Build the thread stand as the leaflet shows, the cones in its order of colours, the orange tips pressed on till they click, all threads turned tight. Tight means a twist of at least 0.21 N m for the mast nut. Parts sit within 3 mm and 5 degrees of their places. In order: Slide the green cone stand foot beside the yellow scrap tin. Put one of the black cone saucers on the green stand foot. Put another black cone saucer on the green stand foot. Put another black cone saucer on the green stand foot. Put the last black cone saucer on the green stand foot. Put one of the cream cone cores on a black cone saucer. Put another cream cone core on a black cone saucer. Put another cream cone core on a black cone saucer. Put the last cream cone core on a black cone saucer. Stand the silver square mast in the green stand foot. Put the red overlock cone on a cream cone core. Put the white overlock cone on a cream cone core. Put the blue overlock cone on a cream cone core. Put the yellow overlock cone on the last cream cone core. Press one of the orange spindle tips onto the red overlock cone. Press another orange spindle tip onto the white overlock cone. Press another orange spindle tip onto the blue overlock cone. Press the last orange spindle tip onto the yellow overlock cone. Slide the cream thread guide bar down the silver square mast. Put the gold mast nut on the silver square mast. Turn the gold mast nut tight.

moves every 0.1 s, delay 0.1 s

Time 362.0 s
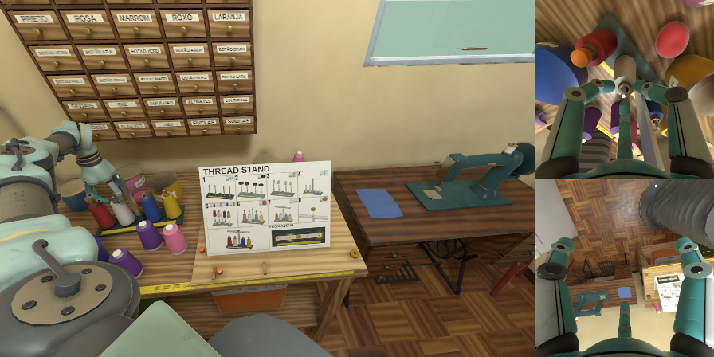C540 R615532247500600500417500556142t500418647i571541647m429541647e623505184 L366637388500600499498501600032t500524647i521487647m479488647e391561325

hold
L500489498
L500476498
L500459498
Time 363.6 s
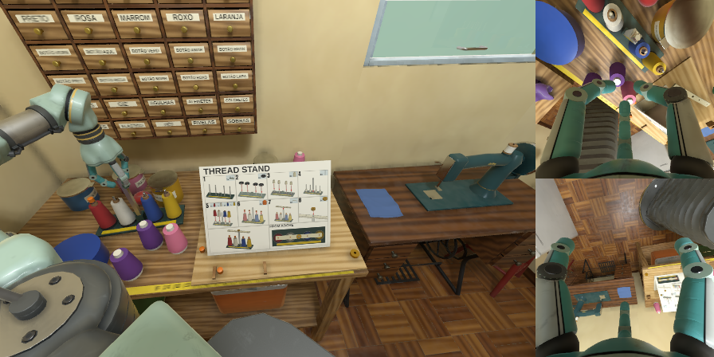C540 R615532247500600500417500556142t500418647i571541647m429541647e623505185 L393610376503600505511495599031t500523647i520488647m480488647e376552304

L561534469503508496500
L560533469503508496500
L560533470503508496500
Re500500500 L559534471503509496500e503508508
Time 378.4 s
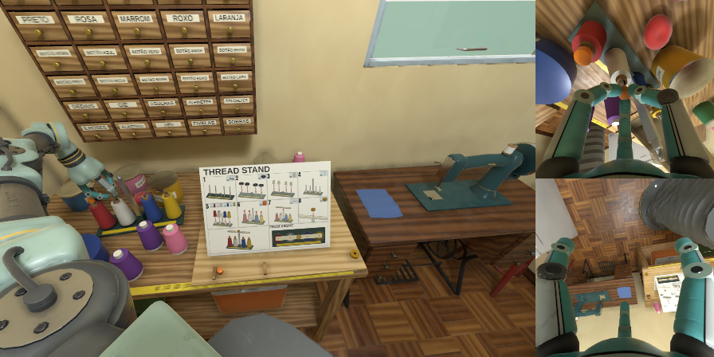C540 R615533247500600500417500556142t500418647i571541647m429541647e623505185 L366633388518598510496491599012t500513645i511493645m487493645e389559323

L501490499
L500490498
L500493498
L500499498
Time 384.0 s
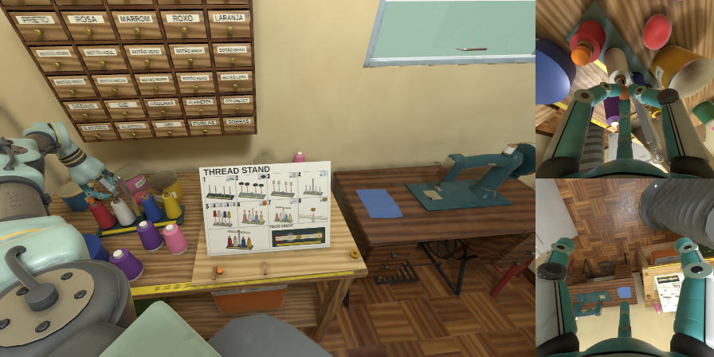C540 R615533247500600500417500556142t500418647i571541647m429541647e623505185 L366633389518598510496491599012t500513645i511493645m487493645e389559323

L502498496t499482490
Lt499482490m526515481
L501497496t499482490
L500498497t499483490
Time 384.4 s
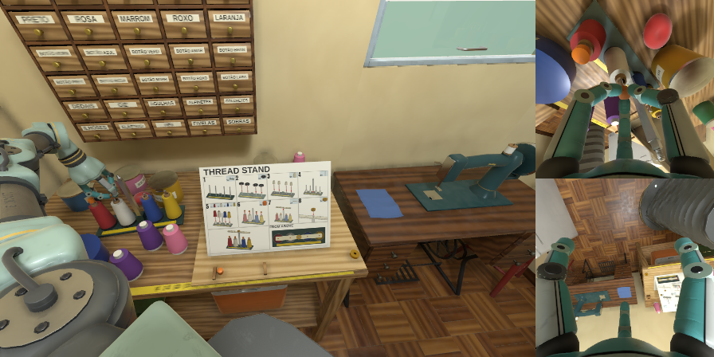C540 R615533247500600500417500556142t500418647i571541647m429541647e623505184 L366633388518598510496491599012t500513645i512494645m487492645e388559322

L500499497t499483490
Lt499483490
L500500498t499483490
L500500498t499483490i477510485
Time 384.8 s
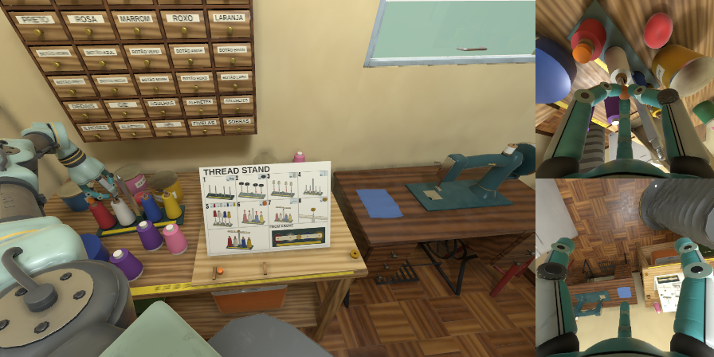C540 R615533247500600500417500556142t500418647i571541647m429541647e623505184 L366632388519598510496491599012t500513645i512494645m487492645e388558322

Lt499483490
L499500498t499483490
L499499499t499483490m525515481
L498498498t499483491m525515482
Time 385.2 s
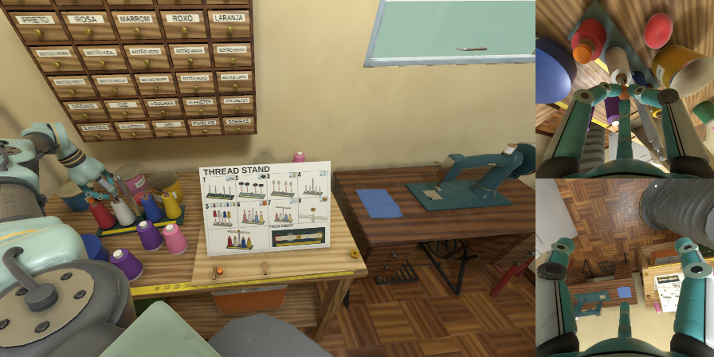C540 R615533247500600500417500556142t500418647i571541647m429541647e623505185 L366633388519598510496491599012t500513645i511493645m487492645e388559322

Lt499483491
Lt499483490m525515481
L498497499t499483490
L498498499t499483490
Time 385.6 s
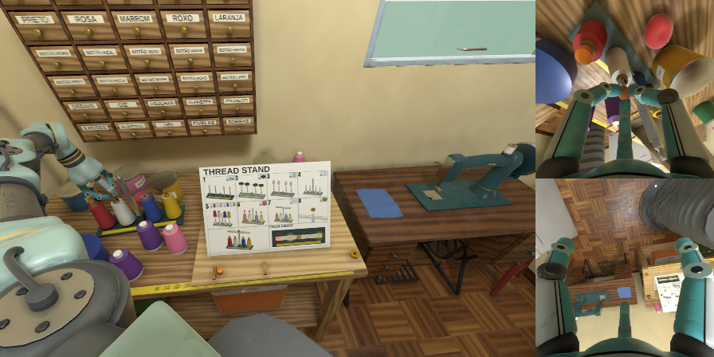C540 R615533247500600500417500556142t500418647i571541647m429541647e623505185 L365632388519598510496491600012t500513645i511493645m487493645e388559322

L500499499t499483490m526515480
L502500499t499483490m526514481
L502501498t498483491m525514482
L502501499t498483490
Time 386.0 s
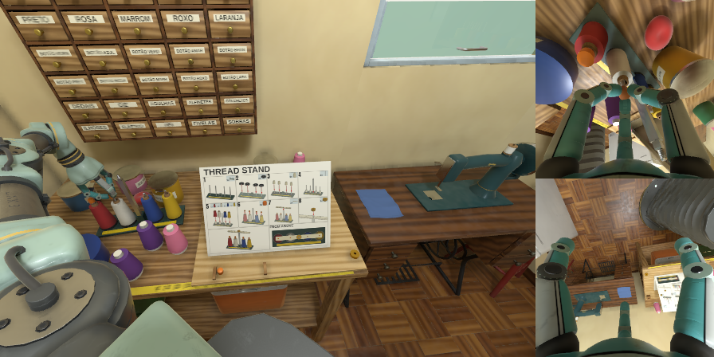C540 R615533247500600500417500556142t500418647i571541647m429541647e623505185 L365632388518598510496491600011t500513645i511493645m487493645e389559323

L503500499t498483491
L503499500t498483490m526514481
L503498501t498483490
Lt498483491
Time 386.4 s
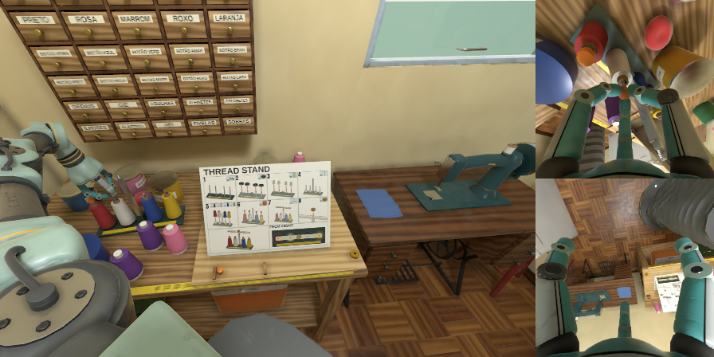C540 R615533247500600500417500556142t500418647i571541647m429541647e623505185 L365632388518598510496491599011t500513645i511493645m487493645e389559323

Lt498483491
L503497501t498483491
L503498501t498484490
L502499500t498484490
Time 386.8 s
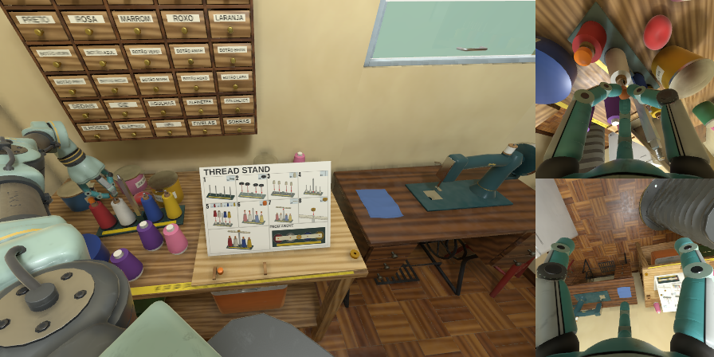C540 R615533247500600500417500556142t500418647i571541647m429541647e623505185 L366632389519598510496491600011t500512645i511493645m487493645e389559323

L500500498t498484490
Lt498484491
L499501497t498484491m525514482
Lt498484491m526514482
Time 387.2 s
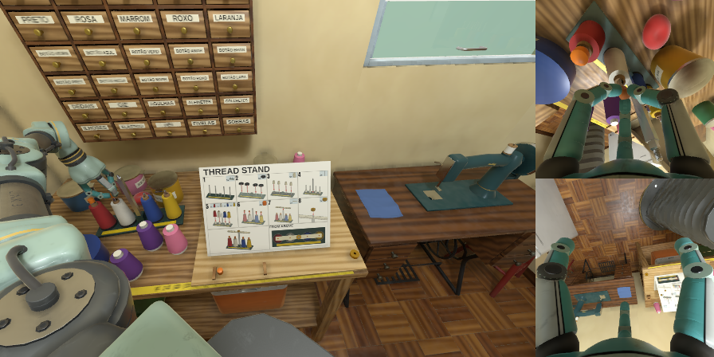C540 R615533247500600500417500556142t500418647i571541647m429541647e623505185 L366632389519598510496491599011t500513645i511493645m487493645e389559324

L498500497t498484491m526513482
L497499497t498484491
L498498498t498484491
Lt498484491m526514481
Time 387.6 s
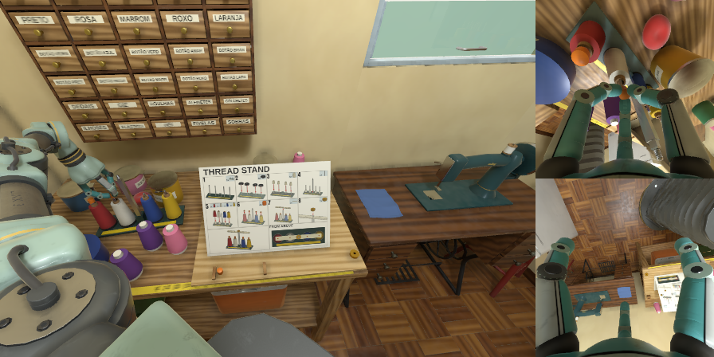C540 R615533247500600500417500556142t500418647i571541647m429541647e623505185 L365632389519598510496491599011t500513645i511493645m487493645e390559324

L500497498t498484491m526513482
L502497498t498484491m526513481
L503498498t498484491
L503500498t498484491m527514481
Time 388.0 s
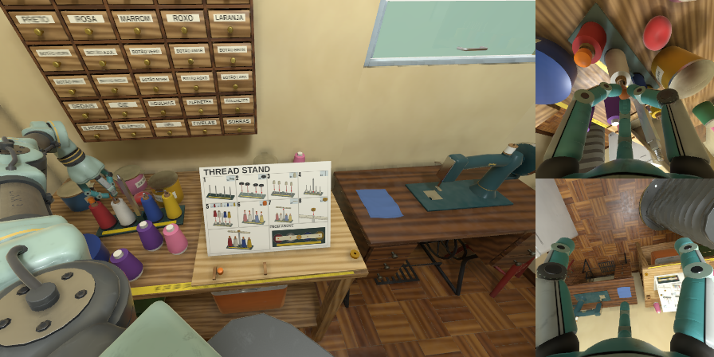C540 R615533247500600500417500556142t500418647i571541647m429541647e623505184 L366632389518598510496491600011t500512645i511493645m487493645e390559324

Lt498484491m526514481
L501501498t498484491m526513481
L501501499t498484491
L502501500t498484491
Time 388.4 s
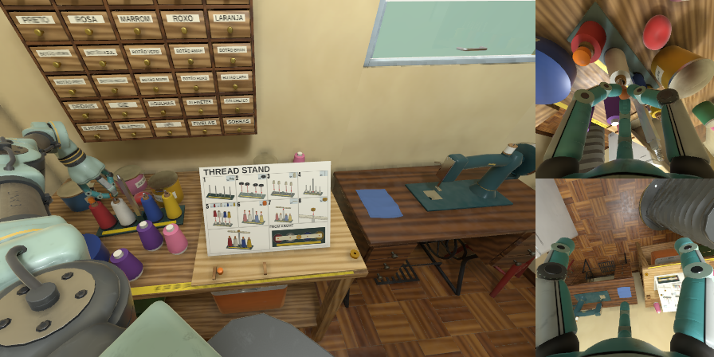C540 R615533247500600500417500556142t500418647i571541647m429541647e623505185 L366632389518598510496490599011t500513645i511493645m487493645e389559323

L503499499t498484491m525513482
L504499499t498484491
Lt498484491m526513482
L504498498t498484491m526514481
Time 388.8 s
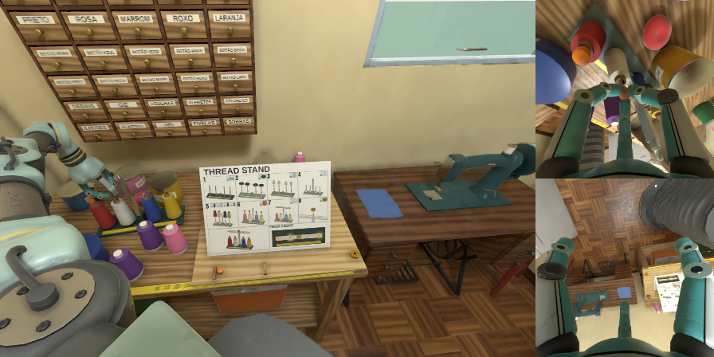C540 R615533247500600500417500556142t500418647i571541647m429541647e623505185 L366632389518598510496491599011t500513645i511493645m487493645e389559323

L503498498t498484491
L502498499t498484491
L500499499t498484491m526513481
L500500498t498484491
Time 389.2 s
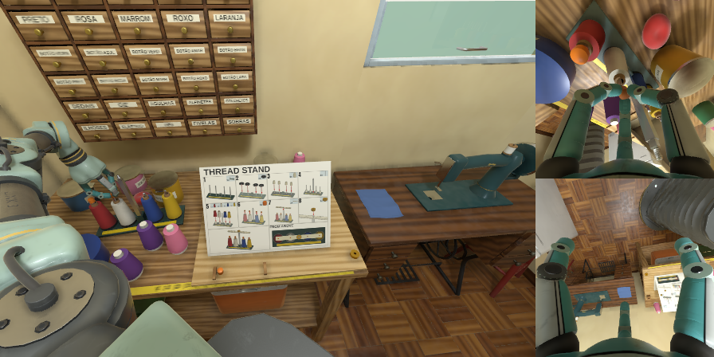C540 R615533247500600500417500556142t500418647i571541647m429541647e623505185 L366632389518598510496491599011t500513645i511493645m487493645e389559323

L500501498t498484492m526513482
Lt498484491
L500500497t498484491
L501500496t498484491
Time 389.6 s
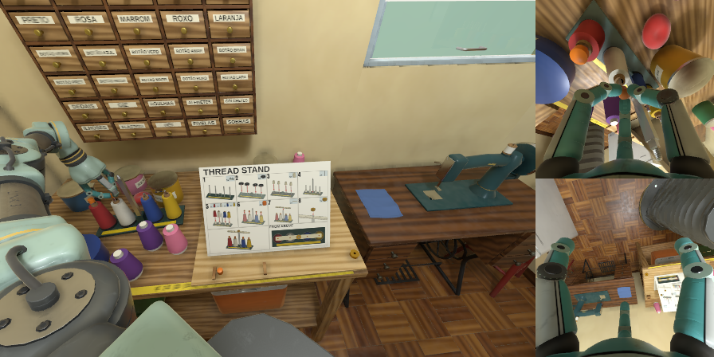C540 R615533247500600500417500556142t500418647i571541647m429541647e623505185 L366632389519598510496491599011t500513645i511493645m487493645e389559324

L501498495t498484491
L500499496t498484491m526513481
L500498495t498484491
L500497495t498484491i476509485
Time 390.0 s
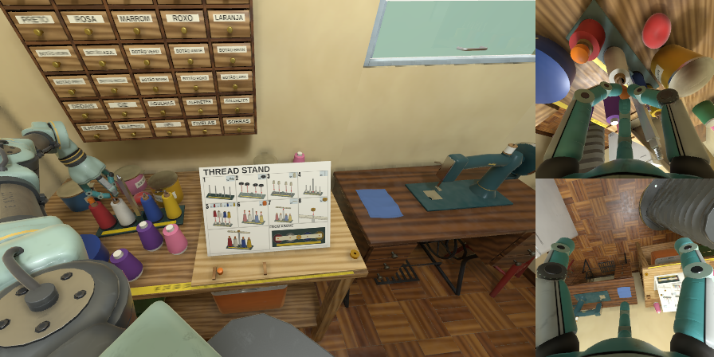C540 R615533247500600500417500556142t500418647i571541647m429541647e623505184 L366632388519598510496490599011t500513645i512494645m488493645e388558322

L500498497t498484491
L500499498t498484491
L500500499t498484491m526513482
L500501499t498484491m525513482
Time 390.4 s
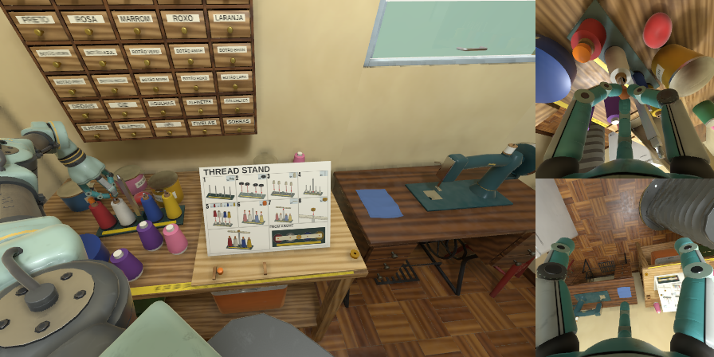C540 R615533247500600500417500556142t500418647i571541647m429541647e623505185 L366632388519598510496491599011t500513645i512494645m488493645e388558322

Lt498484491i476510484m525513483
Lt498484491
L500500497t498484491
L499499497t498484491
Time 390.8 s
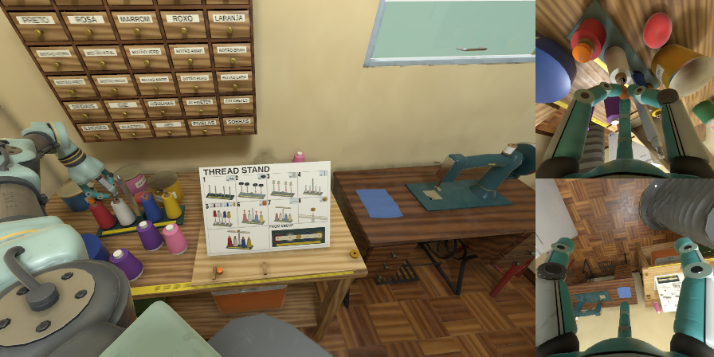C540 R615533247500600500417500556142t500418647i571541647m429541647e623505185 L366632388519598510496491599011t500513645i511494645m487493645e388559322

Lt498484491m525513482
L498498497t498484491m526513482
L497497497t498484491m525513482
Lt498484491
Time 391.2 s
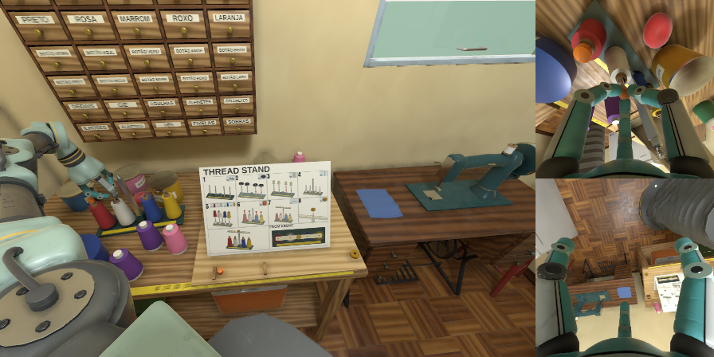C540 R615533247500600500417500556142t500418647i571541647m429541647e623505185 L366632388519598510497491600011t500513645i511494645m487493645e388558322

L498497497t498484491m526513481
L499497497t498484491
Lt498484491
L500499498t498484491
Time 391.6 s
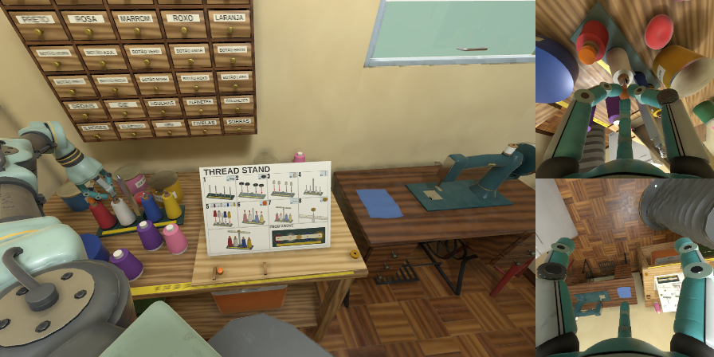C540 R615533247500600500417500556142t500418647i571541647m429541647e623505184 L365632387518598510496491600011t500513645i511494645m487493645e388558321

L501500499t499484491m526513482
L501501499t499484491
L500501498t499484491i476509484
L500501498t499484491m525512482
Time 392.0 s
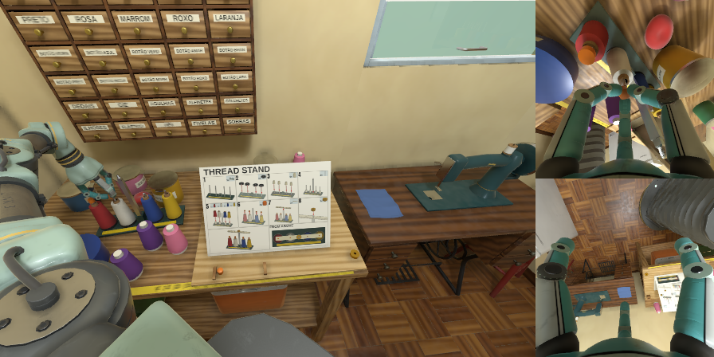C540 R615533247500600500417500556142t500418647i571541647m429541647e623505185 L365632387519598510496491599011t500513645i511494645m487493645e388558322

L501501499t499484491m525512483
Lt499484491
L501499500t499484491
L500499501t498484491
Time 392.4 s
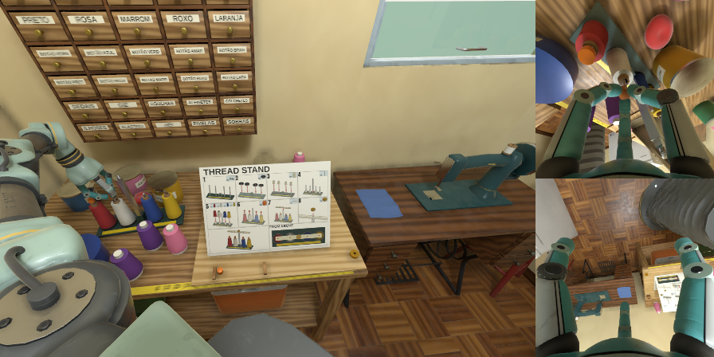C540 R615533247500600500417500556142t500418647i571541647m429541647e623505185 L365632388519598510496491599011t500513645i511493645m487493645e388559322

Lt498484491
L500498501t498484491i476510484
Lt498484491
L500498500t498484491
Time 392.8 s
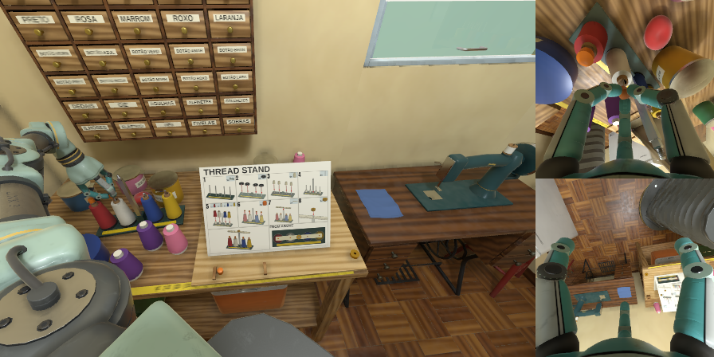C540 R615533247500600500417500556142t500418647i571541647m429541647e623505185 L365632388519598510496491600011t500513645i511493645m487493645e389559323

L500499499t498484491m526513482
L501500498t498484491
L501501498t498484491
L500501498t498484491
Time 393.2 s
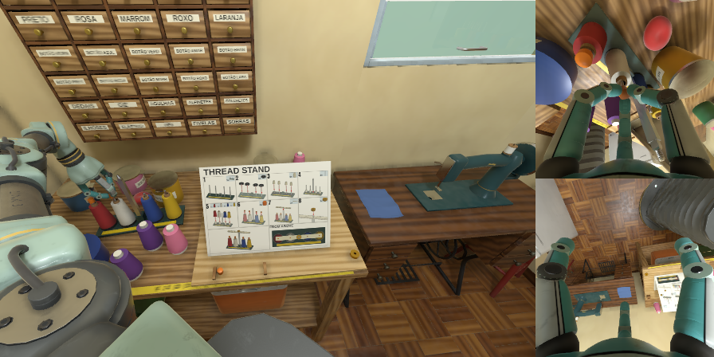C540 R615533247500600500417500556142t500418647i571541647m429541647e623505184 L365632388519598510496491600011t500513645i511493645m487493645e390559324

L500502498t498484491
L500502498t498484491m525512483
Lt498484491
Lt498484491
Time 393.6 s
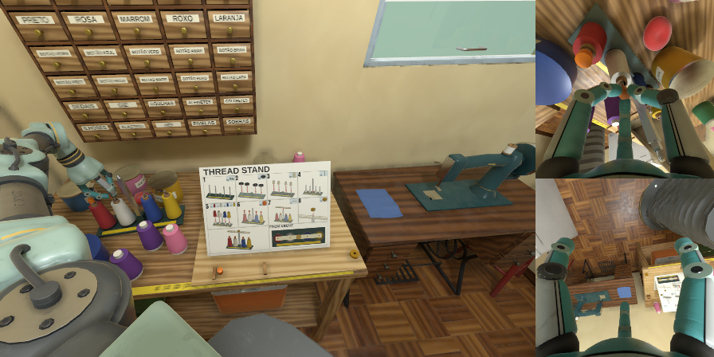C540 R615533247500600500417500556142t500418647i571541647m429541647e623505185 L365633389519598510496490599011t500513645i511493645m487493645e390560324

Lt498484491
L500501499t498484491
L500500499500500500500t498484491
Lt498484491
L501500498t498484491
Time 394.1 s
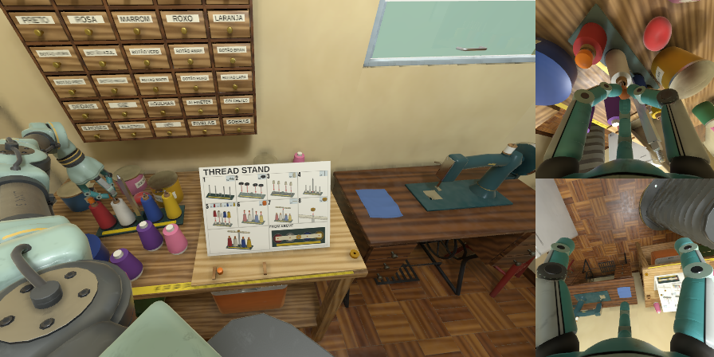C540 R615533247500600500417500556142t500418647i571541647m429541647e623505185 L365633389519598510496490599011t500513645i511493645m487493645e390560325

L501499498t498484491
L501497498t498484492m526513482
L501497498t498484492
L501499498t498485491
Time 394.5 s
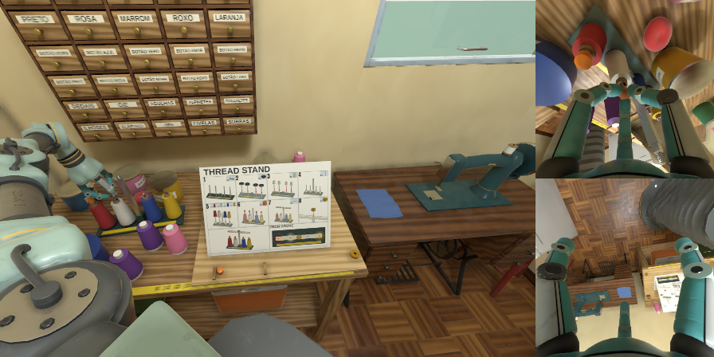C540 R615533247500600500417500556142t500418647i571541647m429541647e623505184 L365633389519598510496490599011t500513645i511493645m487493645e390560324

Lt498484491
L501501498t498484491m526512482
L501501498501500500500t498485491
L501502498t498485491
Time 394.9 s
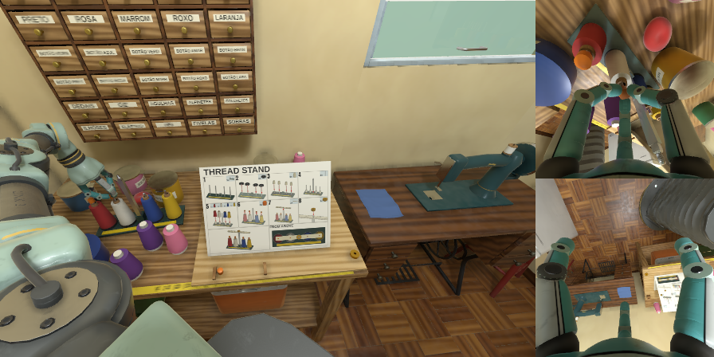C540 R615533247500600500417500556142t500418647i571541647m429541647e623505184 L365633389519598510496490599011t500512645i511493645m487493645e390560324

Lt498485491
L500501498t498485491m525512483
L500502498t498485491
Lt498485492
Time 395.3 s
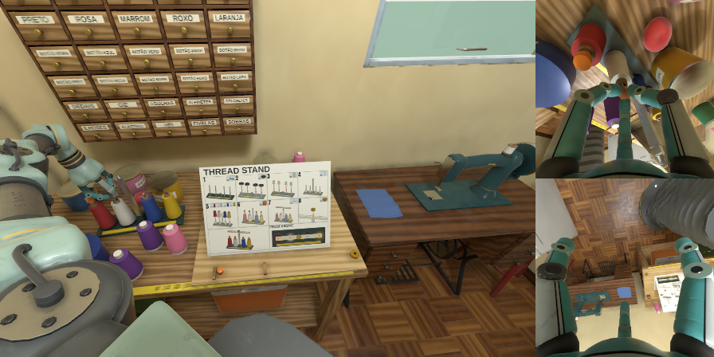C540 R615533247500600500417500556142t500418647i571541647m429541647e623505185 L365634389519598511496489599011t500513645i511493645m487493645e390560324

L500502499t498485492
Lt498485492
L500501499501500501500t498485492
Lt498485492
